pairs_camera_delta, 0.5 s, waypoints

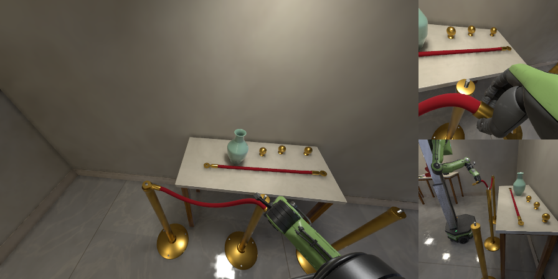R 246 294 655, -18 65 74, 79 -36 50, 22, tips 15 27 124, 24 64 125, 7 64 125, -10 43 55. Base. Camera 1628, 0 -74 -67

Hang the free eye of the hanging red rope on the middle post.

position x=-21 y=-67 z=+110 rotation rx=-5.1 ry=-11.1 rz=-22.8 grip=-15 thumb thumb_x=+1 thumb_y=+19 thumb_z=-6 index index_x=-1 index_y=-8 index_z=-3 middle middle_x=-1 middle_y=-11 middle_z=-5 ring ring_x=+0 ring_y=+0 ring_z=+0 | base forward=+0 left=+0 turn_left=+0.0
